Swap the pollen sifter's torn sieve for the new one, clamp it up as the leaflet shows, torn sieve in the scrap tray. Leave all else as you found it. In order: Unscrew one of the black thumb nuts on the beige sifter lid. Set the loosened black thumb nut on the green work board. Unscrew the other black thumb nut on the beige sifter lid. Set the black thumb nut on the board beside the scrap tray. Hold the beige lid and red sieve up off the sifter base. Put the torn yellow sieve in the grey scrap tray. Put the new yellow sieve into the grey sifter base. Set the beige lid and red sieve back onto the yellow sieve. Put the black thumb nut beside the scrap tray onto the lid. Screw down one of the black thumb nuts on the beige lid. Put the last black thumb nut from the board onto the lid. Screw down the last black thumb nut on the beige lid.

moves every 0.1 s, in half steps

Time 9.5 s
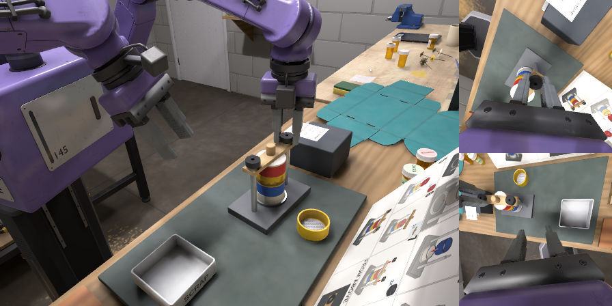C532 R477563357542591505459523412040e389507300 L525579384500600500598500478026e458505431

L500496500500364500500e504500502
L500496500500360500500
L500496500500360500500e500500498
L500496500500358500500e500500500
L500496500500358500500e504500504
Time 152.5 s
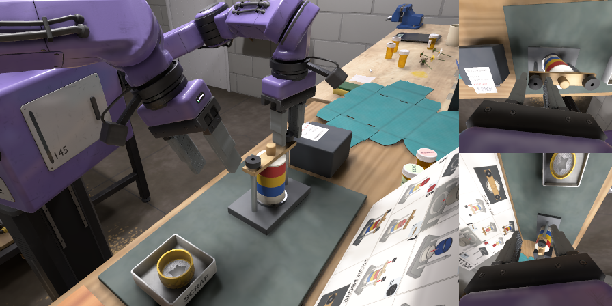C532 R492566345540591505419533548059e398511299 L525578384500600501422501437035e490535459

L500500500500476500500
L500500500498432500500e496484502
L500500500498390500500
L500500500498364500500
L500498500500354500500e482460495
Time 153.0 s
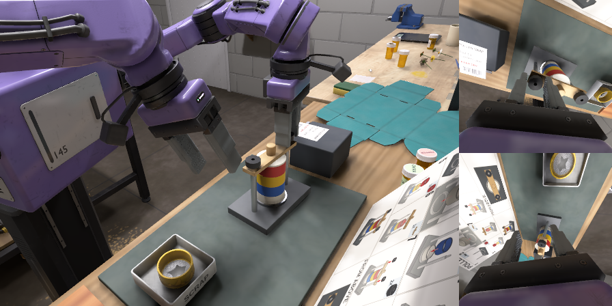C532 R492566345540591505419533548059e398510299 L525578384500600500459500409035e489531459

L500498500500352500500
L500498500500352500500
L500500500500352500500
L500500500500352500500e475460487
L500498502500352500500
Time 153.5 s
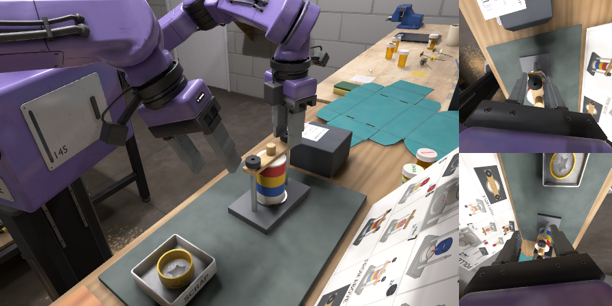C532 R492566345540591505419533548059e398510299 L525578384500600500557500418035e484523457

L500498500500352500500
L500498502500352500500e473462481
L500500500500352500500
L500498500500352500500
L500500500500352500500e469466475
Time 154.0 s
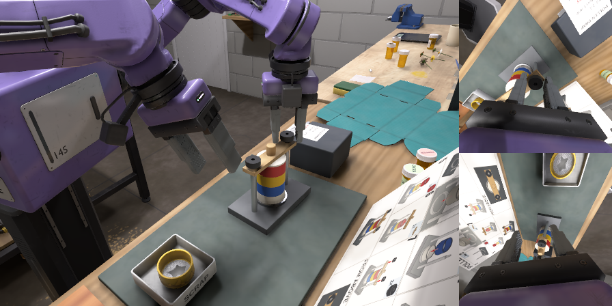C532 R492566345540591505419533548059e398511299 L525578384500600500600500507035e478515453

L500498500500352500500
L500500500500352500500
L500500502500354500500
L500500502500354500500e465476467
L500498500500352500500
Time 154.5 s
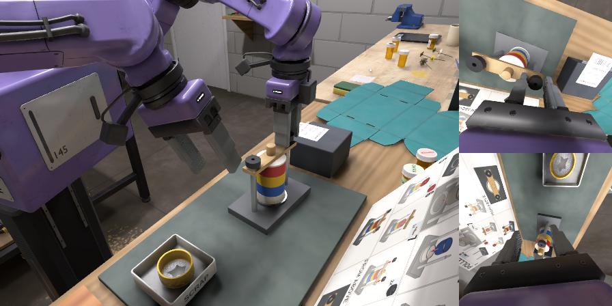C532 R492566345540591505419533548059e398510299 L525578384500600500546500589035e471509447

L500498500500352500500
L500498500500352500500
L500500500500352500500e468486463
L500500500500352500500
L500500500500352500500
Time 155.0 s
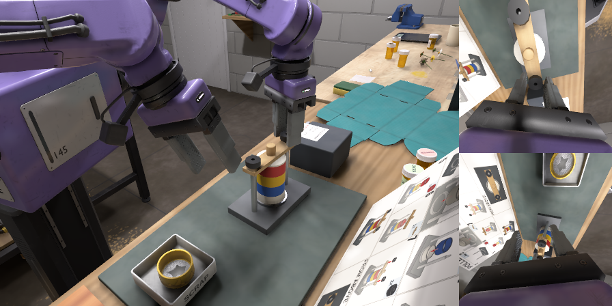C532 R492566345540591505419533548059e398510299 L525578384500600500447500585035e464506439

L500500500500352500500
L500498500500354500500
L500500500500354500500
L500498500500378500500
L500500500500420500500
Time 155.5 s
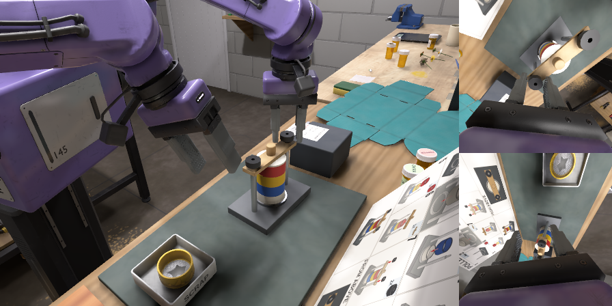C532 R492566345540591505419533548059e398510299 L525578384500600500400500501035e458505431

hold
hold
L500500500500498500484
hold
hold
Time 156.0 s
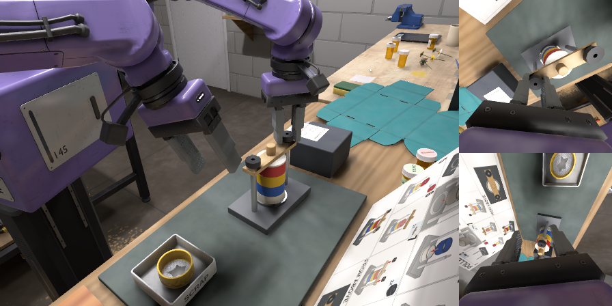C532 R492566345540591505419533548059e398510299 L525578384500600500401500484026e457505430

hold
L500500500500526500492
L500500500500570500500
L500500500500612500500e525498535
L500500500500638500500
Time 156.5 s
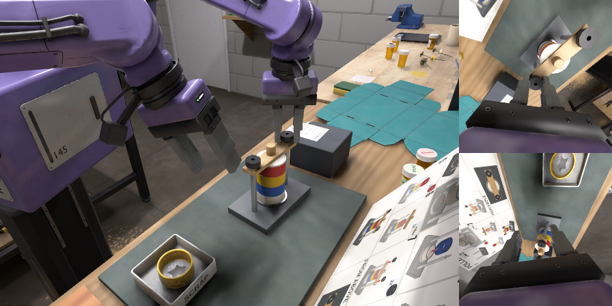C532 R492566345540591505419533548059e398510299 L525578384500600500403500523026e458505432

L500500500500646500500
L500500500500650500500
L500500500500650500500
L500500500500650500500e538510544
L500500500500650500500
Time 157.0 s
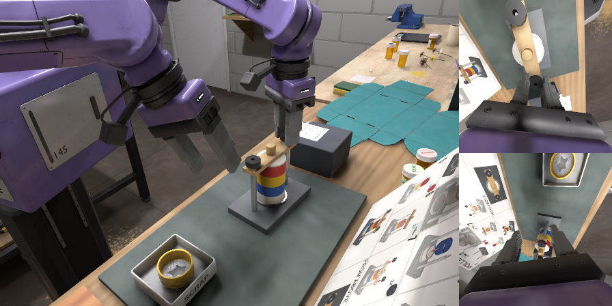C532 R492566345540591505419533548059e398510299 L525578384500600501470500595026e465506440

L500500500500650502500
L500500500500650502500
L500500500500650502500
L500500500500650502500e538530538
L500500500500650502500
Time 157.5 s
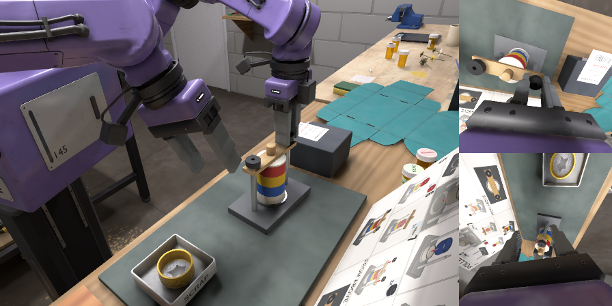C532 R492566345540591505419533548059e398510299 L525578384500600500567500574026e472509448

L500500500500650502500
L500500500500650502500
L500500500500650502500e537538530
L500500500500650502500
L500500500500650502500
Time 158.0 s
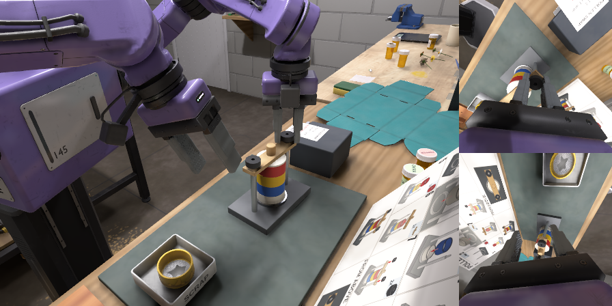C532 R492566345540591505419533548059e398510299 L525578384500600501598500479026e480516454

L500500500500648502500
L500500500500648502500e529544519
L500500500500650502500
L500500500500650502500
L500500500500650502500
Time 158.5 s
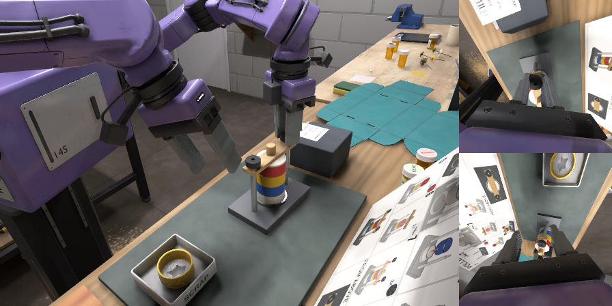C532 R492566345540591505419533548059e398510299 L525578384500600500531500405026e485524458

L500500500500650502500e524548507
L500500500500650502500
L500500500500650500500
L500500500500650500500
L500500500500624500500e514538503
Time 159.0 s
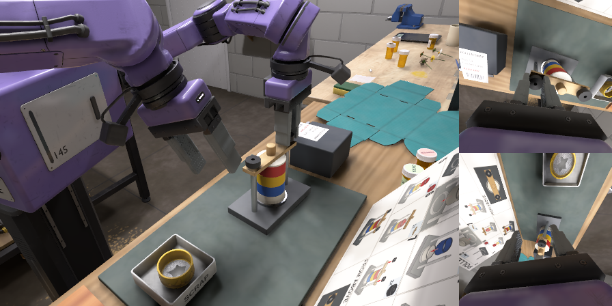C532 R492566345540591505419533548059e398511299 L525578384500600500434500425026e489533459

L500500500500580500500
hold
L500500500500512500500
hold
hold
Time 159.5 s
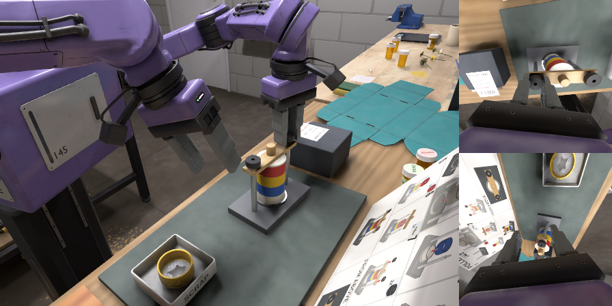C532 R492566345540591505419533548059e398511299 L525578384500600500417500444026e490536459

L500500500500500500510
L500500500500500500509
hold
hold
L498500500500492502500
L498500500500454500500
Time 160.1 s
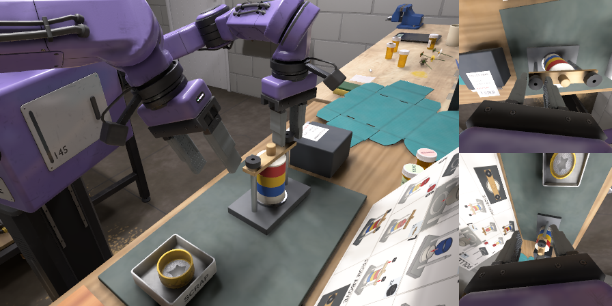C532 R492566345540591505419533548059e398511299 L525579384500600500418500443035e490536459

L500500500500410500500
L500500500500374500500e486464499
L500498500500358500500
L500498500500354500500
L500498500500352500500e480458495
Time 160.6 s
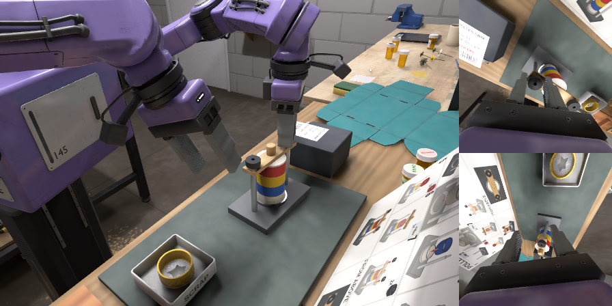C532 R492566345540591505419533548059e398511299 L525579384500600500471500404035e488530459

L500500502500352500500
L500500502500352500500
L500500502500352500500e476460489
L500498500500352500500
L500498500502352500500
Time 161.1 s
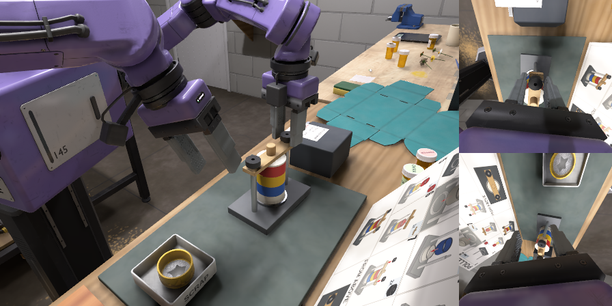C532 R492566345540591505419533548059e398511299 L525579384500600500574500433035e483521457

L500498500502352500500e473464479
L500498500502352500500
L500498500500352498500
L500500500500352498500
L500500500500352500500e467468473
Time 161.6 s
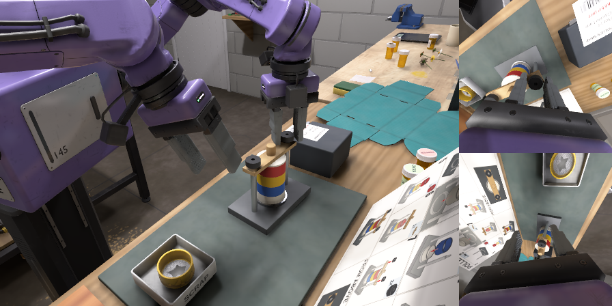C532 R492566345540591505419533548059e398511299 L525579384500600500596500529035e477513452

L500500500500354500500
L500498500500354500500
L500498500500352500500
L500500500500352500500e465478467
L500500500500352500500
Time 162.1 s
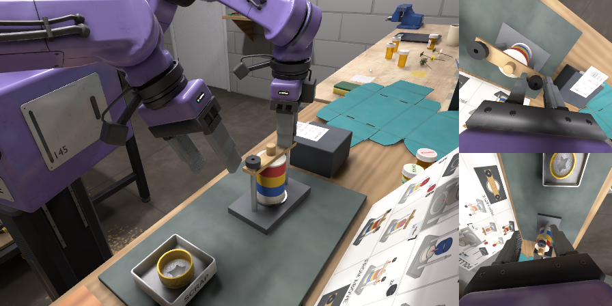C532 R492566345540591505419533548059e398510299 L525579384500600500524500597035e470508445

L500500502500352500500
L500500502500352500500
L500498500500352498500
L500498500500352500500
L500498500500352500500e470496463
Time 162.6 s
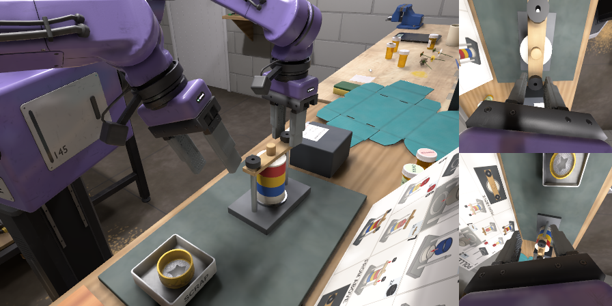C532 R492566345540591505419533548059e398510299 L525579384500600500429500571035e462505437

L500500500500352500500
L500500500500360500500
L500500500500398500500
hold
hold
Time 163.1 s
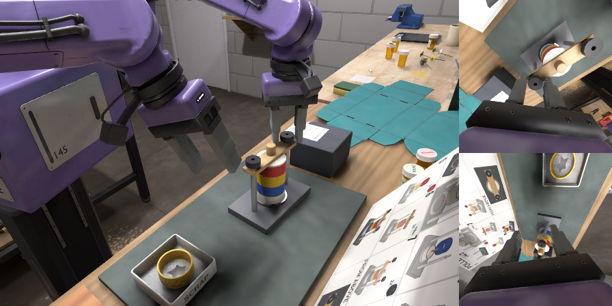C532 R492566345540591505419533548059e398510299 L525579384500600500400500494035e458505431

L500500502500496500484
hold
L500500500
hold
L500500500502508500492
L500500500502546500500
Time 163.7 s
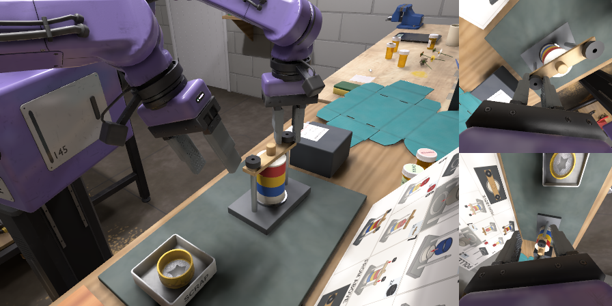C532 R492566345540591505419533548059e398510299 L525579384500600500400500493026e458505431

L500500500500592500500
L500500500500628500500
L500500500500644500500e532502543
L500500500500648500500
L500500500498650500500
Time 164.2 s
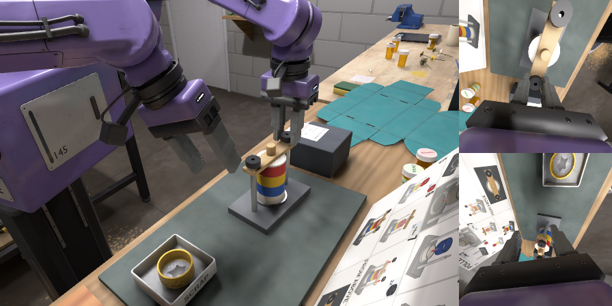C532 R492566345540591505419533548059e398511299 L525579384500600501425500566026e462505437

L500500500498650502500
L500500500500650502500
L500500500500650502500
L500500500500650502500e540522542
L500500500500650502500
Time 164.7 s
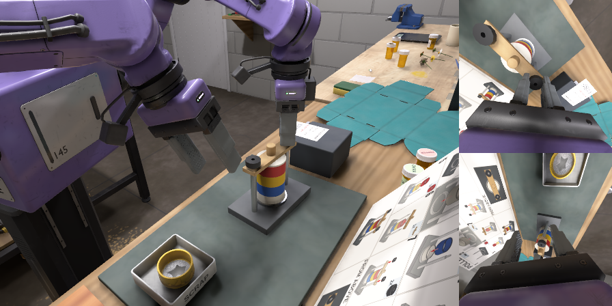C532 R492566345540591505419533548059e398511299 L525579384500600500519500598026e469508445

L500500500500650502500
L500500500500650502500
L500500500500650500500e539532534
L500500500500650500500
L500500500500650502500
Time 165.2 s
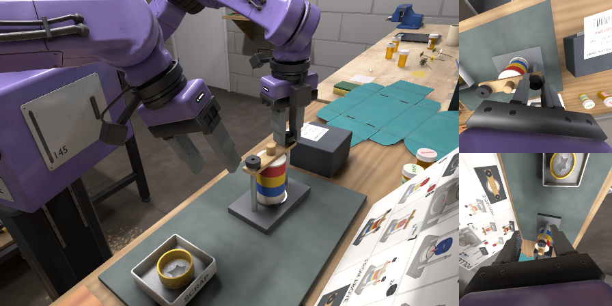C532 R492566345540591505419533548059e398511299 L525579384500600500594500533026e477513452

L500500500500650502500
L500500500500650502500e533542523
L500500500500650502500
L500500500500650502500
L500500500500648502500e527544517
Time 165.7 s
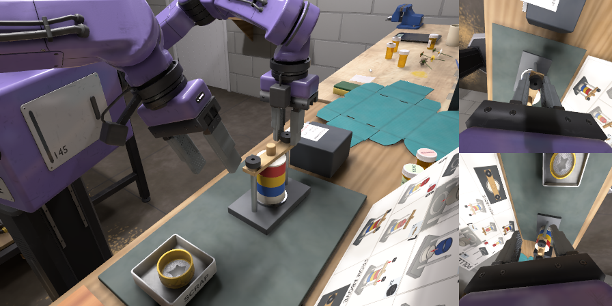C532 R492566345540591505419533548059e398511299 L525579384500600500576500435026e483521457

L500500500500648502500
L500500500500650502500
L500500500500650502500e524546509
L500500500500650500500
L500500500500650500500
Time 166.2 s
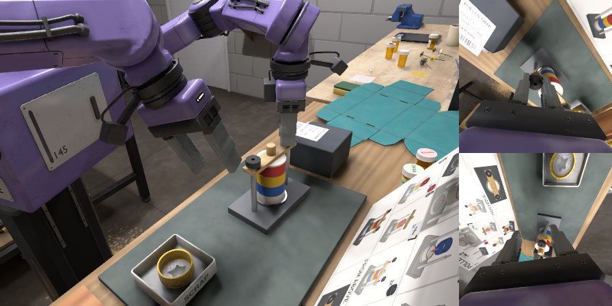C532 R492566345540591505419533548059e398510299 L525579384500600500482500402026e488530459

L500500500500650500500e518546503
L500500500500642500500
L500500500500604500500
hold
hold
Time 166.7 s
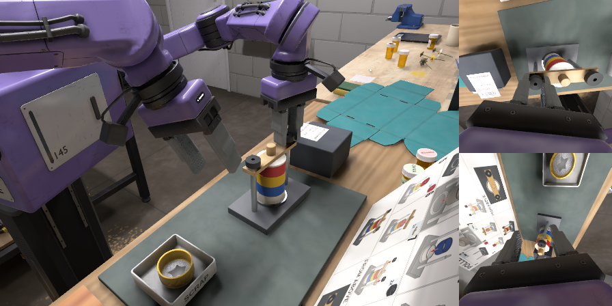C532 R492566345540591505419533548059e398511299 L525579384500600500414500449026e490537459

hold
hold
hold
L500500500500500500510
L500500500500500500509
hold
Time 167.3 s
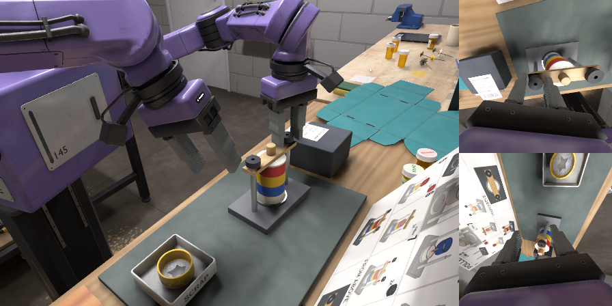C532 R492566345540591505419533548059e398511299 L525579384500600500413500450036e491537459

hold
L498500500500476500500
L498500500500432500500
L498500500500390500500e490470500
L500500500500364500500
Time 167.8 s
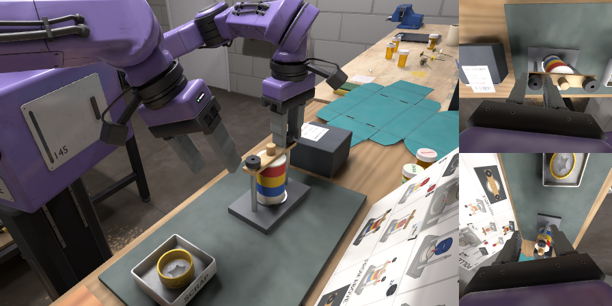C532 R492566345540591505419533548059e398511299 L525579384500600500430500428035e490534459

L500500500500356500500
L500500500500352500500e482460493
L500498500500352500500
L500498500500352500500
L500498500500352500500
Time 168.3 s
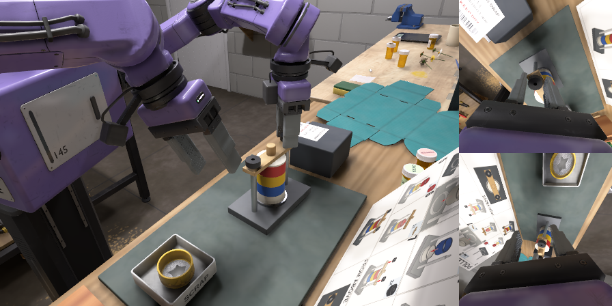C532 R492566345540591505419533548059e398511299 L525579384500600500524500403035e486526458

L500498502500352500500e476460489
L500498502500352500500
L500500500500352500500
L500500500500352500500e473462481
L500500500502352500500
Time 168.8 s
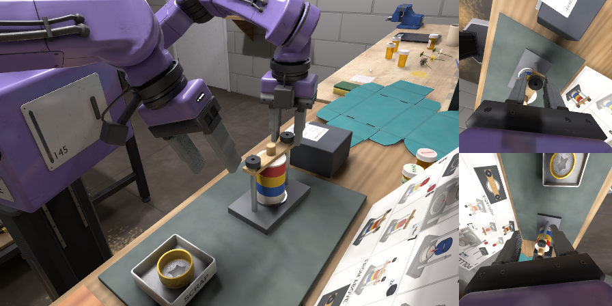C532 R492566345540591505419533548059e398511299 L525579384500600500596500471035e481518455

L500498500500352500500
L500498500500352500500
L500498500500354500500e467470473
L500500500502354500500
L500500502502352500500
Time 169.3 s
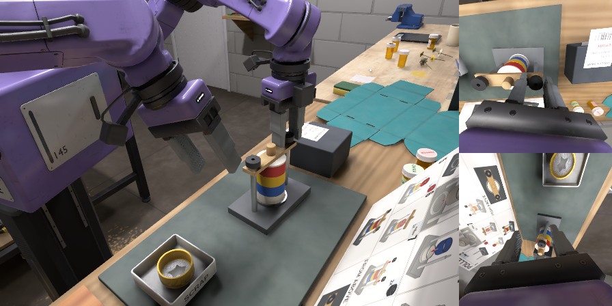C532 R492566345540591505419533548059e398511299 L525579384500600500575500566035e474511449

L500500500500352500500
L500498500500352498500e465476467
L500498500500352498500
L500498502500352500500
L500500502500352500500
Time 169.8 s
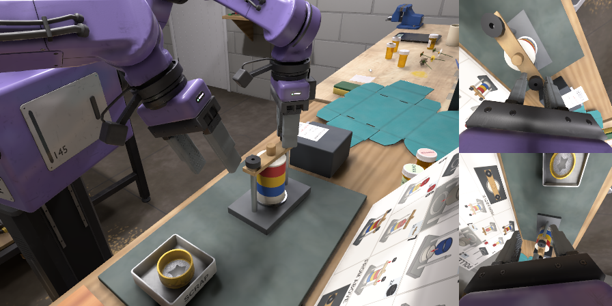C532 R492566345540591505419533548059e398510299 L525579384500600500481500598035e467506442

L500500500500352500500
L500500500500352500500
L500498500500354500500
L500500500500354500500e471498465
L500500500500378500500
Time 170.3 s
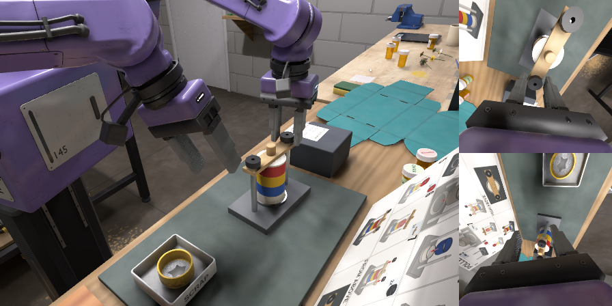C532 R492566345540591505419533548059e398510299 L525579384499600500406499535035e460505433

L502500500500420498500
hold
hold
L500500500500498500484
hold
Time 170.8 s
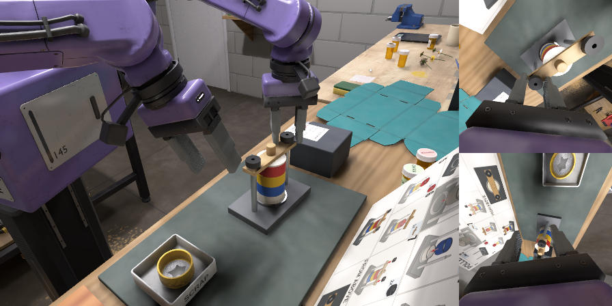C532 R492566345540591505419533548059e398510299 L525579384500600500400500500035e458505431

hold
L500500500
L500500500500526500500
L500500500500570500492
L500500500500612500500
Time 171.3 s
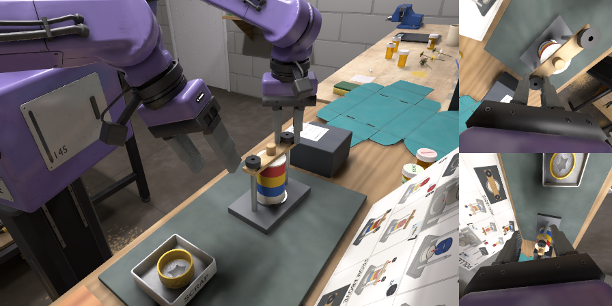C532 R492566345540591505419533548059e398510299 L525579384500600500402500520026e459505432

L500500500500638500500
L500500500500646500500
L500500500500650502500e538510544
L500500500500650502500
L500500500500650502500
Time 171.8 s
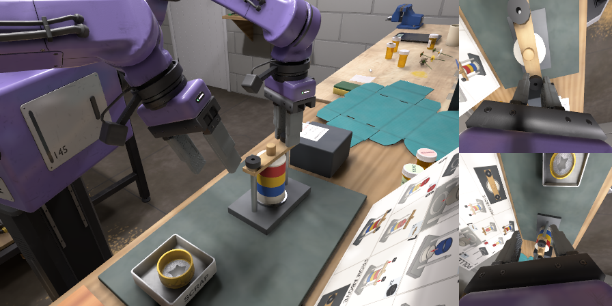C532 R492566345540591505419533548059e398511299 L525579384500600500465500594026e465506440

L500500500500650502500
L500500500500650502500e540522542
L500500500500650502500
L500500500500650502500
L500500500500650500500
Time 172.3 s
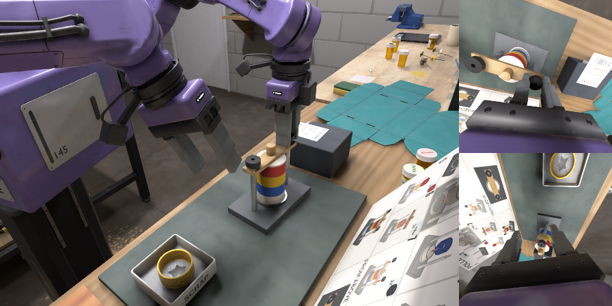C532 R492566345540591505419533548059e398511299 L525579384500600500564500577026e472510448

L500500500500650500500e539532534
L500500500500650500500
L500500500500650500500
L500500500500650500500
L500500500500650500500e533542525
